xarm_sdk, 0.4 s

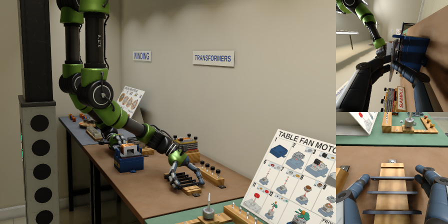R 395 -328 850, 0 -80 -60, -99 -6 9, 100, tips 0 -59 145, 12 58 147, -12 58 147. L 265 98 903, 0 -99 13, 1 -13 -99, 0, tips 0 7 143, 12 -7 146, -12 -7 146. Base. Camera -216 -1375 1340, 44 88 -17, 90 -44 2
right.set_servo_cartesian([395.3, -327.9, 849.8, 171.8, -52.5, -79.8])
right.set_gripper_position(674)
right.move_thumb(0.0, -58.9, 145.2)
right.move_index(11.5, 58.5, 146.7)
right.move_middle(-11.5, 58.0, 146.6)
left.set_servo_cartesian([264.9, 98.3, 902.7, -82.7, 0.4, -180.0])
left.set_gripper_position(0)
left.move_thumb(0.0, 7.5, 143.4)
left.move_index(11.5, -7.3, 145.6)
left.move_middle(-11.5, -7.2, 145.9)
base.move(0.0, 0.0, 0.0)

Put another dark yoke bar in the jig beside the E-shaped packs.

right.set_servo_cartesian([395.1, -327.9, 846.3, 171.9, -52.3, -79.9])
right.set_gripper_position(560)
right.move_thumb(0.0, -46.7, 145.6)
right.move_index(11.5, 49.9, 147.1)
right.move_middle(-11.5, 49.4, 147.0)
left.set_servo_cartesian([264.5, 78.9, 901.4, -82.6, 0.3, -179.9])
left.move_thumb(0.0, -16.7, 129.3)
left.move_index(11.5, 18.4, 129.9)
left.move_middle(-11.5, 19.6, 129.9)
